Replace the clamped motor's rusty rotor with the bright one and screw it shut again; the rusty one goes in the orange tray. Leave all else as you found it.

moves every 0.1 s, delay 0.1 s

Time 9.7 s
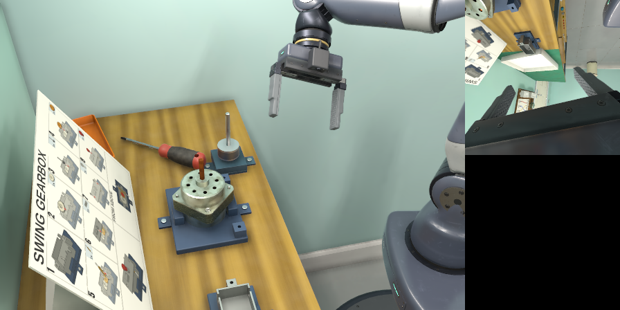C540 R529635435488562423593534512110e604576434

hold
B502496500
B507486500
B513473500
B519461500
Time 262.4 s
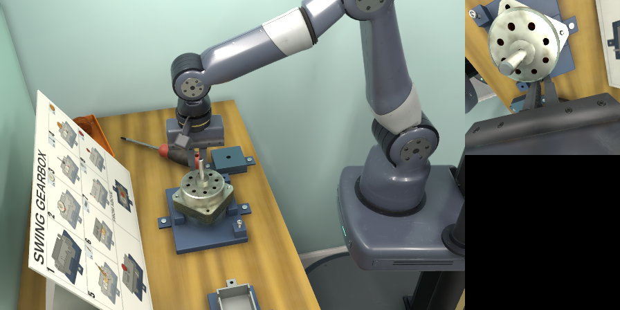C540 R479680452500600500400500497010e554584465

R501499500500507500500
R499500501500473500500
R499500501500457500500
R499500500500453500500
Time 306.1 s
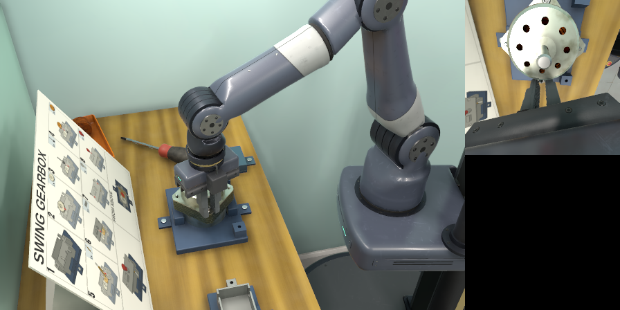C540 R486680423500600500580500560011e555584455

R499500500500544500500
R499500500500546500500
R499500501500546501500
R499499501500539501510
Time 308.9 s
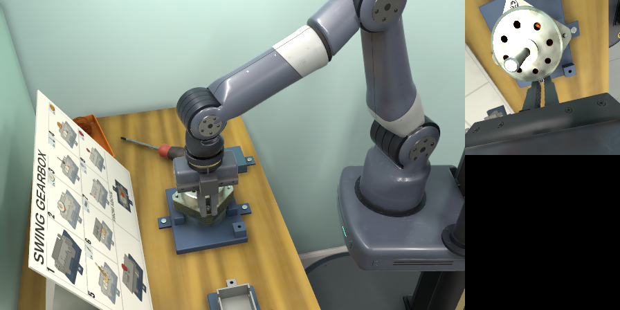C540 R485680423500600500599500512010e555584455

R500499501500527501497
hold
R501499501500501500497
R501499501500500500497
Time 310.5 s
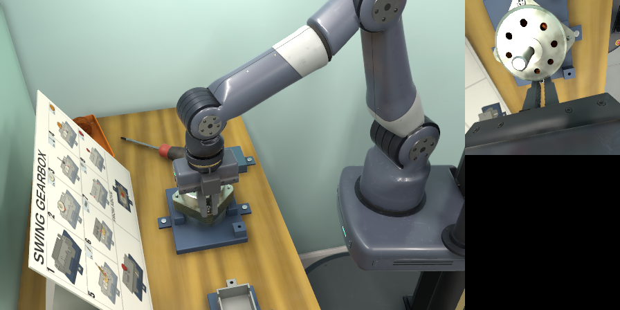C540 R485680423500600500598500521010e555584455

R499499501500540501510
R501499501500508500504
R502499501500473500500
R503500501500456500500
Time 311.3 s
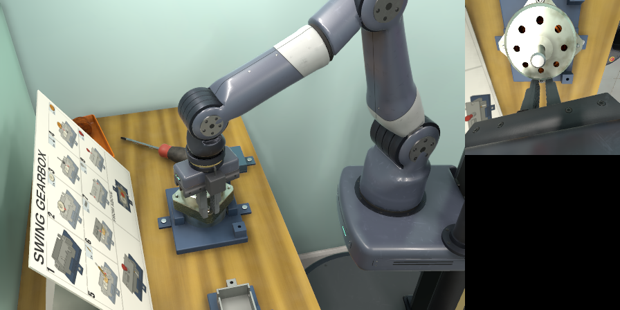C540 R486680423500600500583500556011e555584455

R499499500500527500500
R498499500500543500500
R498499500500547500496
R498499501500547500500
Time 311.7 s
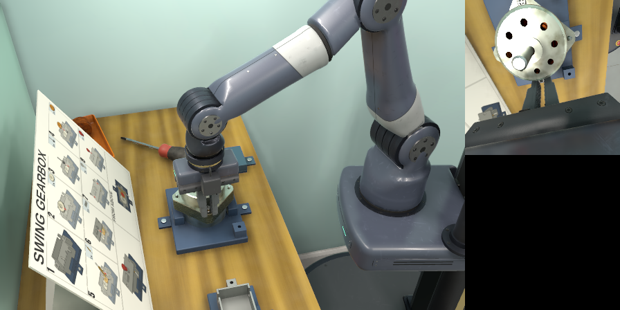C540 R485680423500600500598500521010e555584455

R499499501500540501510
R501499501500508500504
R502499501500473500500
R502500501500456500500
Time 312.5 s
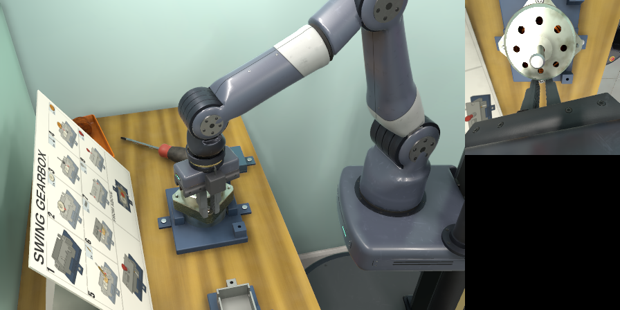C540 R486680423499600500583500556011e555584455

R499500500500527500500
R499500500500543500500
R499500500500547500497
R499499500500547500497
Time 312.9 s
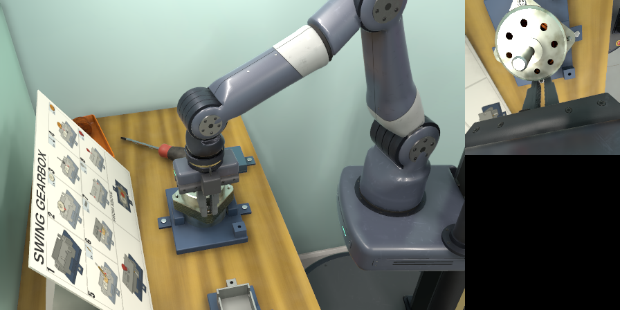C540 R485680423500600500598500522010e555584455

R499499501500541500504
R501499501500508500500
R502499501500472500500
R502500500500456500500
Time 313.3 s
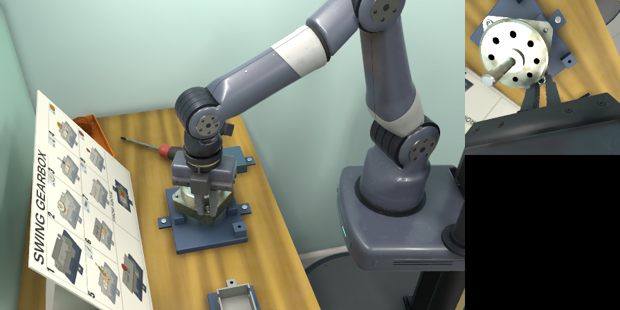C540 R485680423500600500600500491014e554585455

R503500501499454500500
R503500502499453500500
R502499502500460500493
R500499501500493500500
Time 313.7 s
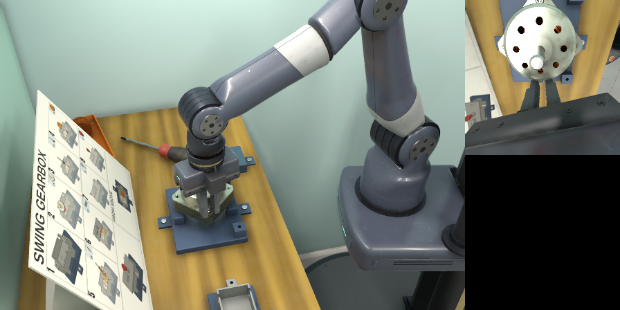C540 R486680423500600500583500556013e555584455

R500499500500527500500
R499499500500544500500
R499499500500546500496
R499499500500546501500
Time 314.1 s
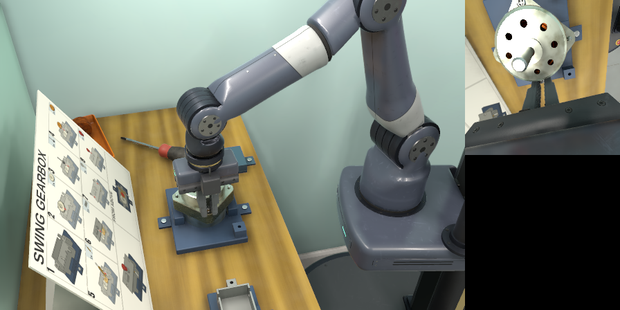C540 R485680423500600500598500521010e555584455

R499499501500541501510
R500499501500508500504
R502499500500473500500
R503499500500457500500
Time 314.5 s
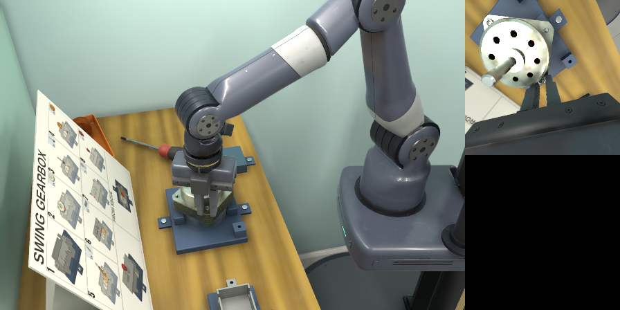C540 R485680423500600500600500490014e554585455

R503499501500453500500
R503500502500453500500
R502500502500459500493
R500499501500492500500
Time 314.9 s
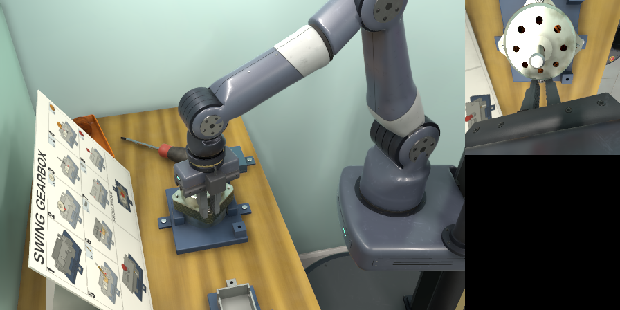C540 R486680423500600500583500556011e555584455

R499499500500527500500
R498499500500544500500
R498499500500546500497
R498499501500547501497
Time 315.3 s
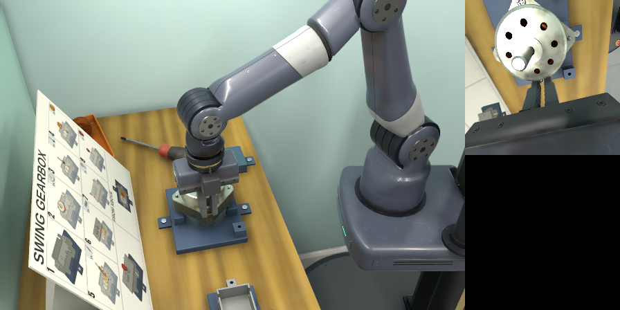C540 R485680423500600500598500521010e555584455

R499499501500540501504
R501499501500508500500
R502499501500473500500
R503499501500457500500
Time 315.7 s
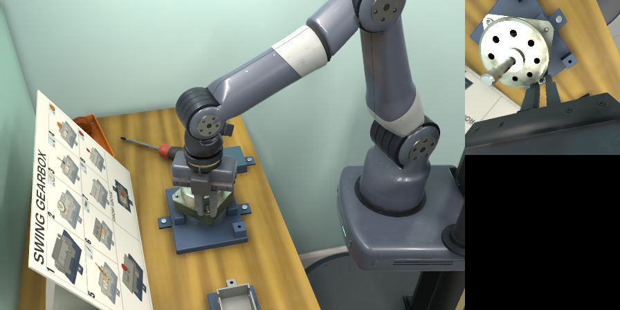C540 R485680423500600500600500491014e554585455

R503499501500453499500
R503499502500453499500
R502500502500460500493
R501500501500493500500
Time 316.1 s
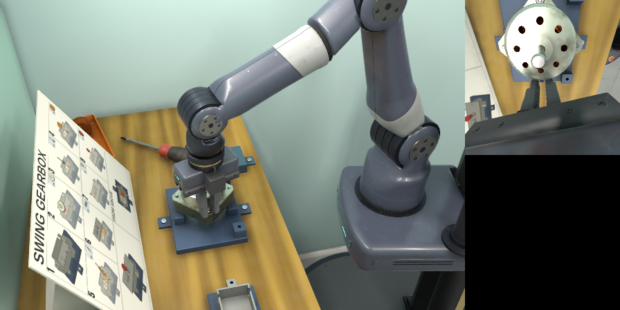C540 R486680423500600500583500556013e555584455

R499499500500527500500
R499499500500543500500
R499499500500546501496
R499499500500547501500
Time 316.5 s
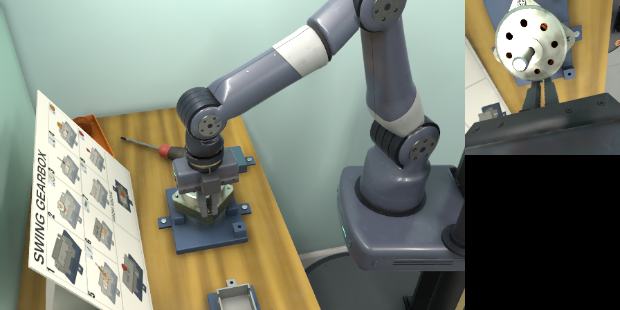C540 R485680423500600500598500521010e555584455

R499499501500543501500
R500499501500527500500
R500499501500510500500
hold
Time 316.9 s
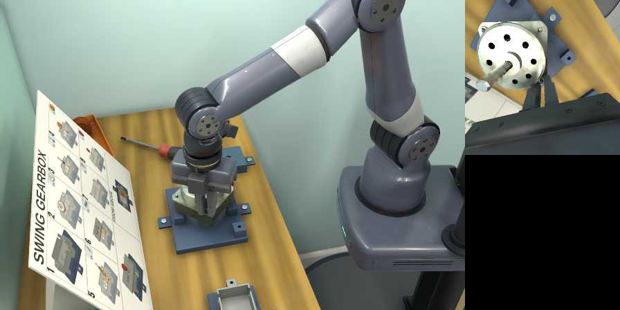C540 R485680423500600500596500472010e554585455

hold
R502499500500481500510
R503499500500461500504
R503499501500453500500
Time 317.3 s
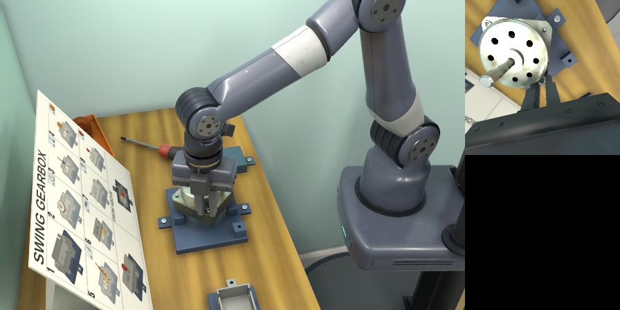C540 R485680423500600500600500490017e554585455

R502500502500454500500
R502500502500454499500
R502499501500460499493
R501499501499493500500
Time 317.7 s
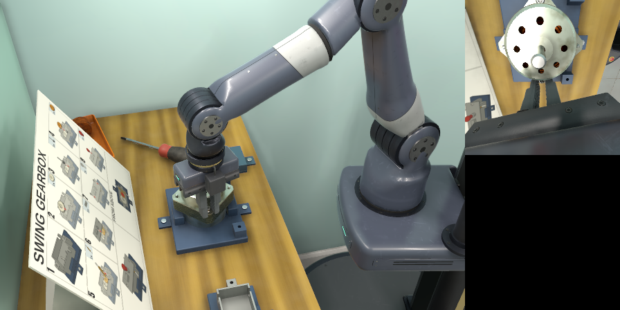C540 R486680423500600501583499556011e555584455

R499499500499527501500
R499499500500543500500
R499499500500547500497
R499499500500546501497
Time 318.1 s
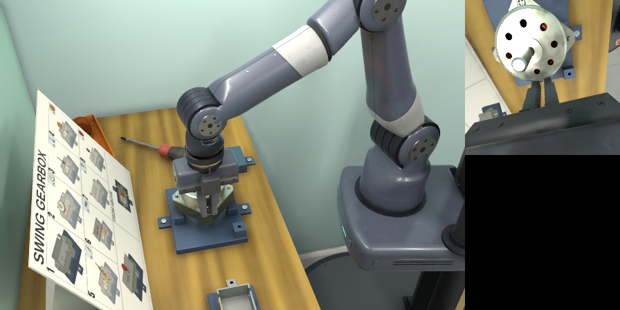C540 R485680423500600500598500521010e555584455

R499499501501540501504
R500499501500508500500
R502499501500473500500
R503499501500457500500
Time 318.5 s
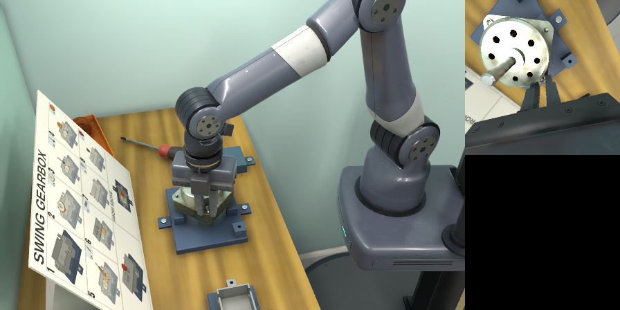C540 R485680423500600500600500490014e554585455

R503499501500453500500
R502500501500453499500
R502500501500460499493
R501499501499492500500
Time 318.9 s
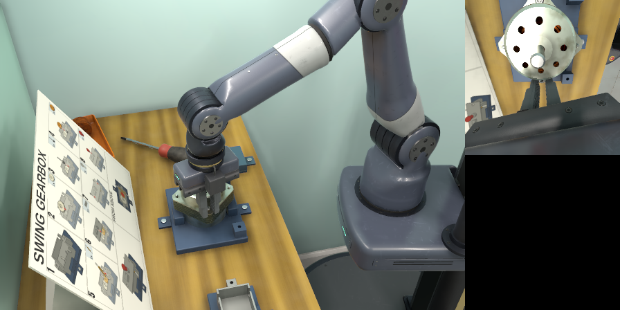C540 R486680423500600501583500555013e555584455

R499499500499527501500
R498499500500543501500
R498499500500547500496
R498499501500547500500
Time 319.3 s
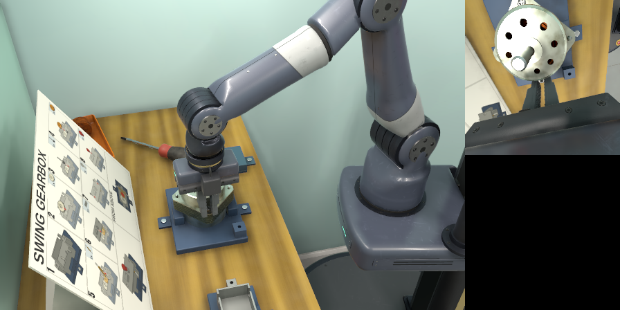C540 R485680423500600500598500522010e555584455

R499499501500541501510
R501499501500507500504
R502499501500473500500
R502500501500456500500
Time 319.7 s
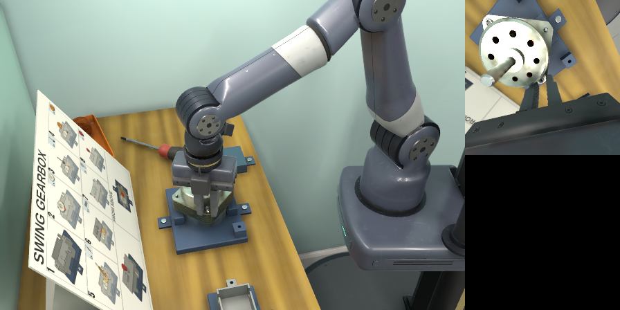C540 R485680423500600500600500490014e554584455

R503499501500453500500
R503499501500454500500
R502499502500460500493
R501500501500493500500
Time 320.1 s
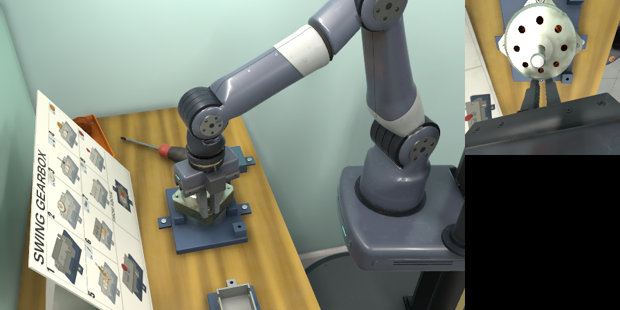C540 R486680423500600500583500556011e555584455

R499499500500527500500
R498499500500543500500
R498499501500546500497
R498499501500546501497
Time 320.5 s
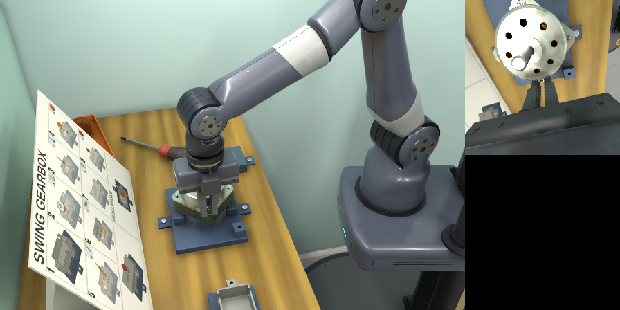C540 R485680423500600500598500521010e555584455

R499499501500540501504
R501499501500508500500
R502500501500473500500
R503500501500456500500
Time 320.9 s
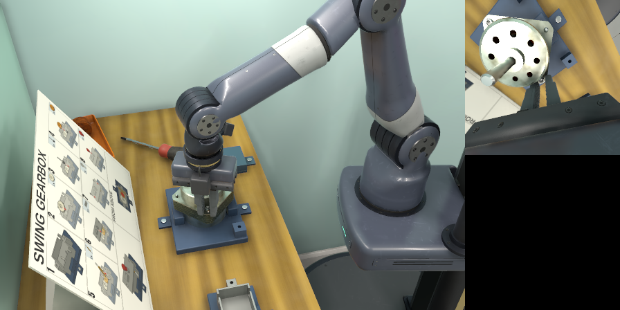C540 R485680423500600500600500490014e554584455

R503499501500453500500
R502499501500454500500
R502499502500460500493
R501499501500492500500
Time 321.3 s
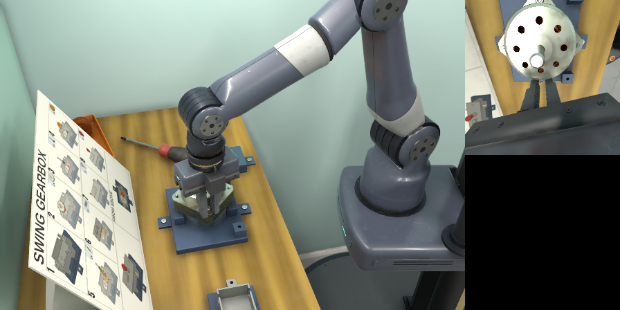C540 R486680423500600500583500555013e555584455

R499499500500527500500
R498499500500544500500
R498499500500546500497
R498499501500547500500
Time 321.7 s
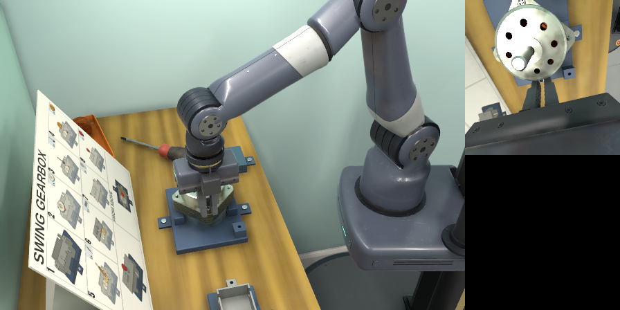C540 R485680423500600500598500521010e555584455

R499499501500540501510
R501499501500508501504
R502500501500473500500
R502500501500457499500
